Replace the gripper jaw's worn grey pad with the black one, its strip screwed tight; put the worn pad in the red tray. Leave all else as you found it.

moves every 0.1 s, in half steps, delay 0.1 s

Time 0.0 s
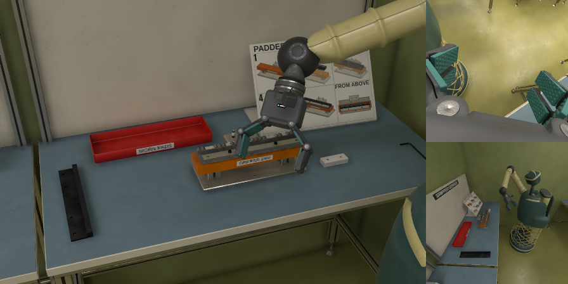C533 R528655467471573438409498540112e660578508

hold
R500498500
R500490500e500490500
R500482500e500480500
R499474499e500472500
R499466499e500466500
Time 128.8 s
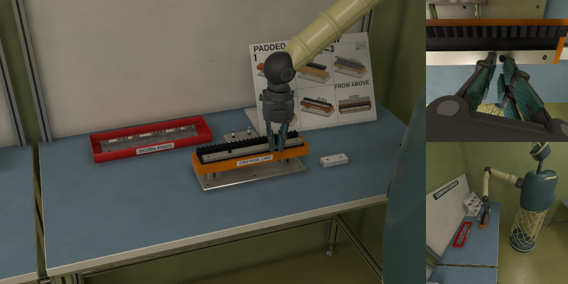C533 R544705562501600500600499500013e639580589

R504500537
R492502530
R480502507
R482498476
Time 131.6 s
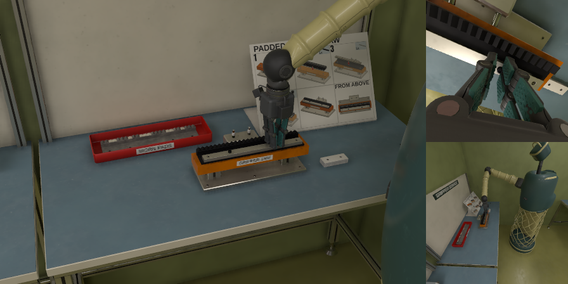C533 R544705567500600501589500545013e641580589

R529498482497478501500e533518503
R508498509497478501500
R495500520498478499500
R490504513
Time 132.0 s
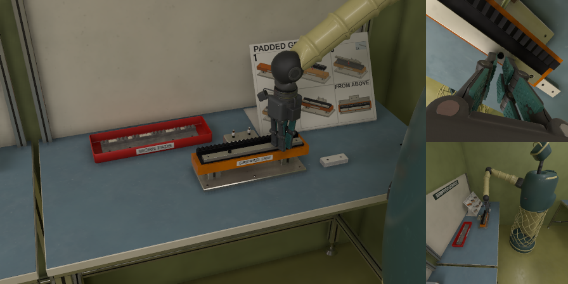C533 R548704564500600500580500560012e646582590

R491504499
R494500494500500500500
hold
R499498497
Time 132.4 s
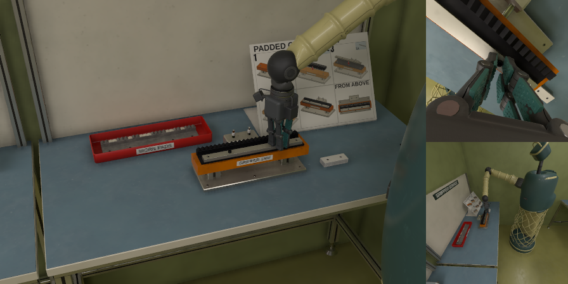C533 R546705565500600500577500564012e644582590

R499500497500500500488
hold
hold
hold
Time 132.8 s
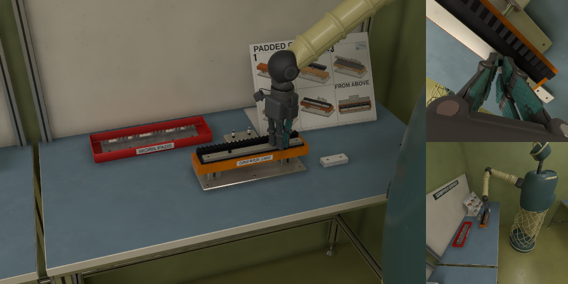C533 R547705565500600500577500564009e644582590

R498498496500502500500
R496498495500516500500
R494498494500530500500
R494498494499538502500
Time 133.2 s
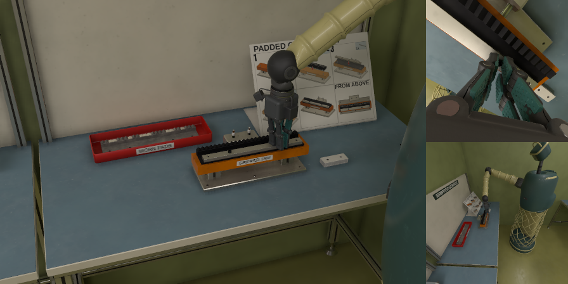C533 R547705565500600500580499560009e644582590

R492498493499538502500
R492498493500538500500
R491498495500538500500
R491498495499538502500
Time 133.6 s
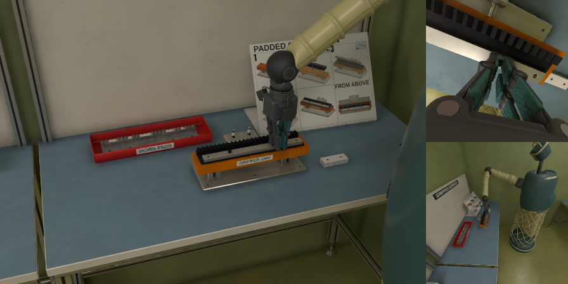C533 R546705565501600500594499535009e642581589

R491498495499538502500
R491498495499540502500
R491498495500536500500
R491498495500522500500
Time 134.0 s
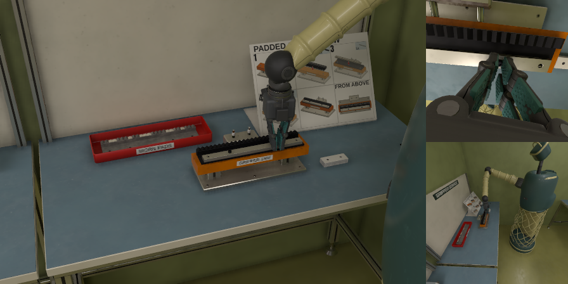C533 R545705565501600500600499507009e641580589

hold
hold
R492498498501516503500
R490498497501532503500
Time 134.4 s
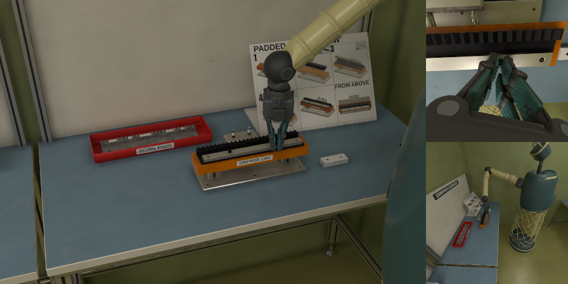C533 R545705565501600500600499497008e640580589

R489498498499538502500e497504501
R489498498499538502500e499506502
R489498498501538503500
R489498498501538503500
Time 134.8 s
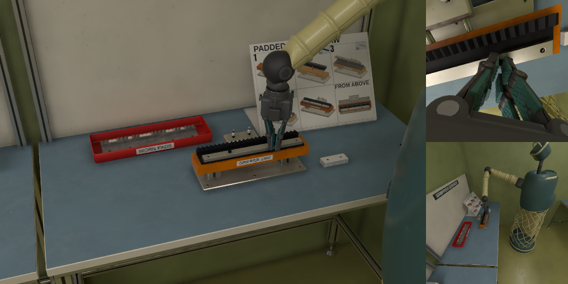C533 R544705565501600500596499471008e639580589

R488498500499538502500
R488498500499534502500
R491498499501520503500
R492498498501508503500
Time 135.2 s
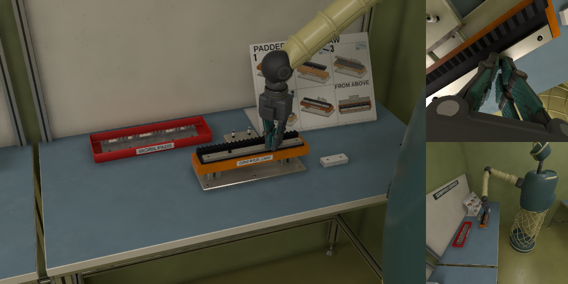C533 R543705565501600500584499446008e638579589

hold
hold
R491498499501512503500
R489498498501526503500
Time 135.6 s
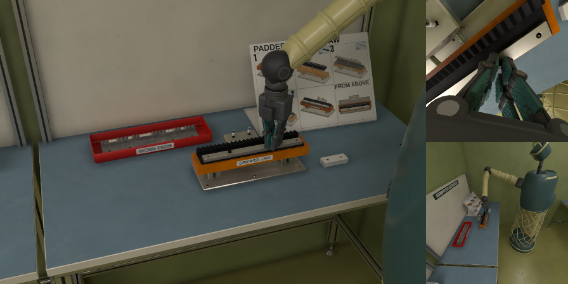C533 R543705565501600500582499443008e638579589

R488498500499532502500
R488498500499532502500
R490498501501532503500
R490498501501530503500
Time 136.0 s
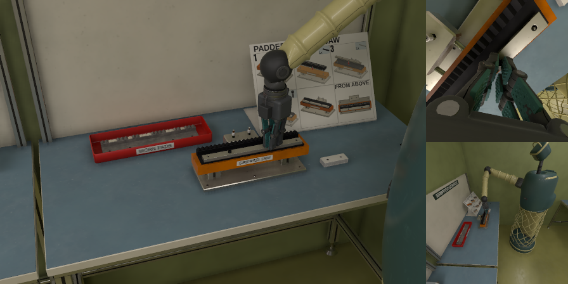C533 R542705566501600499568499426008e637579589

R490500501501520503500
hold
hold
R493500500501518503500
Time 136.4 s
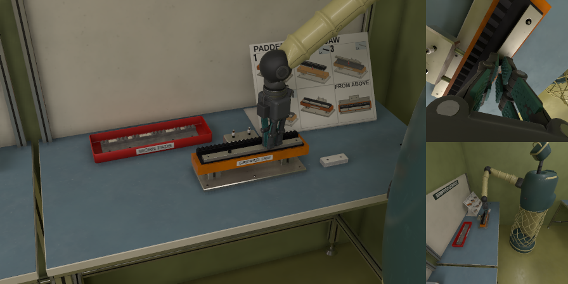C533 R542705566501600500556499417008e637578589

R492500498499530502500e482478492
R491506488497522501500e437434473
R492508482498512499500e401396452
R494506490500510500500e388382433
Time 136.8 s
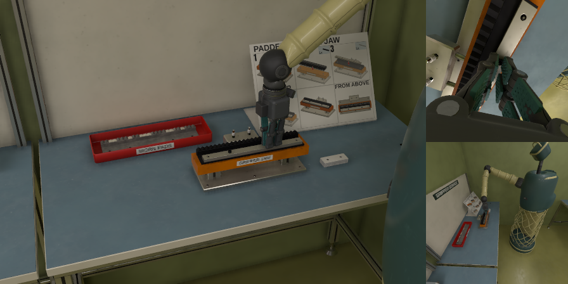C533 R541705566501600499545499411008e631571586

R497500498502512501500e409402434
R497500501502512501500e448446458
R497500501502510501500
R499500502500508500500e489490491
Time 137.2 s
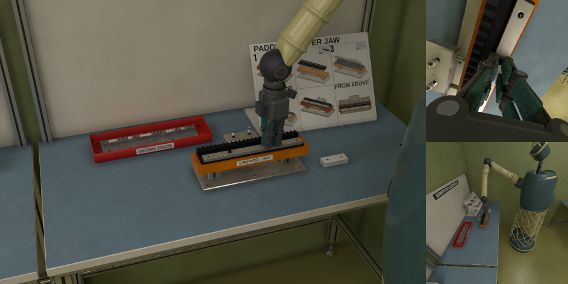C533 R541705566500600500538500408009e613551574

R499500502497508501500e485488489
R497500501499508502500e482486487
R497500501502508501500e478484485
R497500501500508500500e478484485
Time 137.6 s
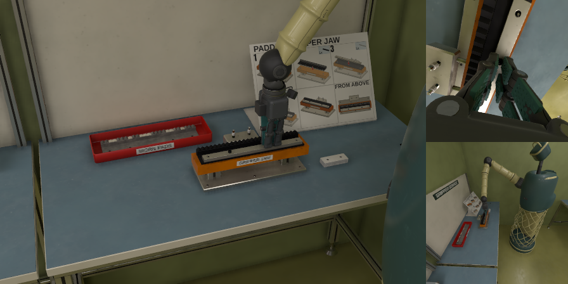C533 R541705567500600500534500406009e610549572

R497500501500506500500e485490489
hold
hold
hold
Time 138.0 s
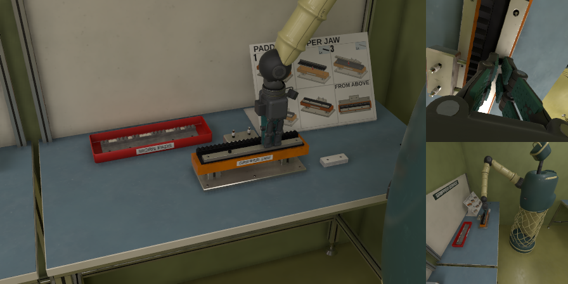C533 R541705567500600500530500405009e607547570

R500500500500500500511
hold
R500500500
hold
R498492499e494488490
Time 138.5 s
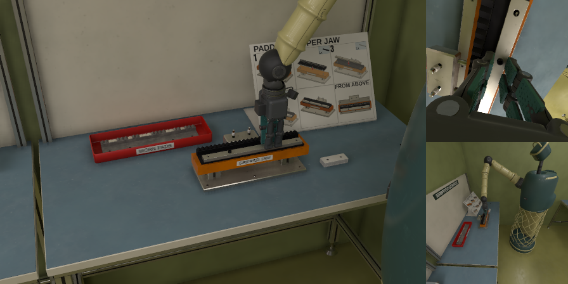C533 R541705567500600500530500405020e607547570

R500480500e490472478
R499464497501498498500e492462470
R499454497502492497500e496456467
R501454498504484493500e485456462
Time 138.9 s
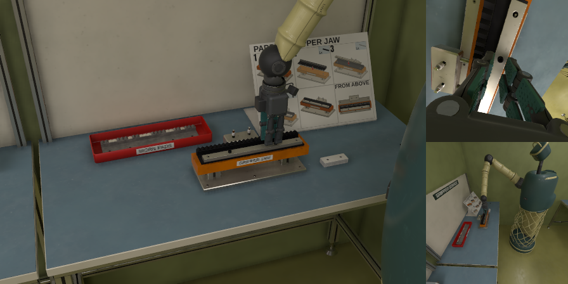C533 R541701567501600500531500405020e606542566

R500460500504474489500e472458456
R500468500505466487540e473470463
R500474500508466486500e480480475
R502476501508466486500e481484477
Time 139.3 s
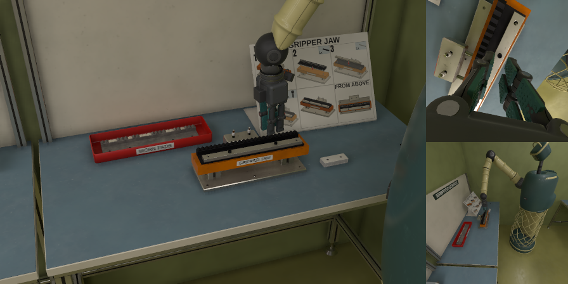C533 R541692567507600504548500412021e602534557

R502480501508466486500e477484475
R500482500510466487500e475482472
R498484499511466488500e474482469
R498482499512466491500
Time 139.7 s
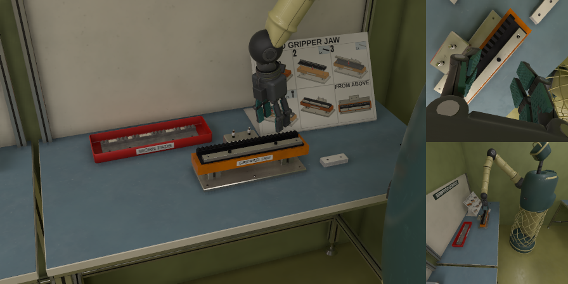C533 R541688567515598513568500427060e597530552

R502482501512466491500
R502482501512466491500
R500484500514466492500
R497484501516466493500
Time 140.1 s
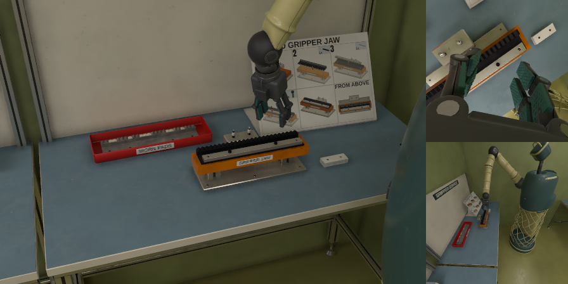C533 R541684567516595526585500447060e592525544

R497482501516466493500
R500482500515466495500
R502482501514466496500
R500484500514466496500
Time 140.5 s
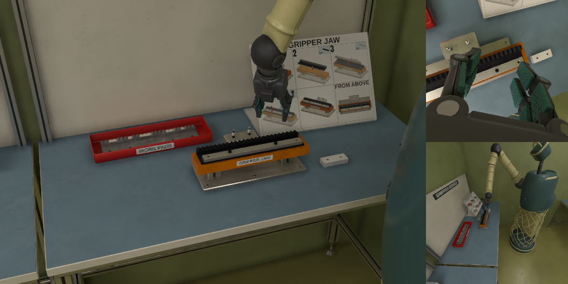C533 R541680568512591541596500471060e586520534

R500484500515466497500
R497482501516466500500
R498482499516466500500
R500482500516466500500
